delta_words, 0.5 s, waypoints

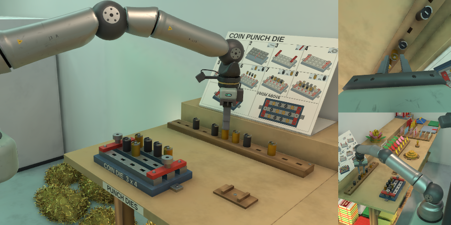R 183 335 978, 0 100 0, 16 0 99, 30. Base. Camera 405, 0 29 96, 100 -1 0

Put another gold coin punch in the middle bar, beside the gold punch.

R down 20 tipaway 0 B500500500
